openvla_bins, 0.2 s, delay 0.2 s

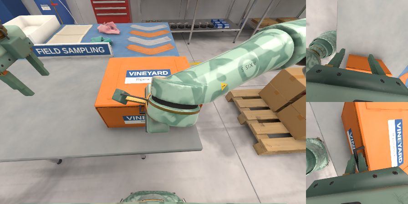R -15 34 381, -23 19 95, -3 -98 19, 10. L -328 -59 336, 1 61 79, -3 -79 61, 70. Base. Head 0 52. Camera 468, 0 -62 -78

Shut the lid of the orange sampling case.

128 128 128 127 128 128 0 128 128 128 128 128 128 163 128 128 128 128 128
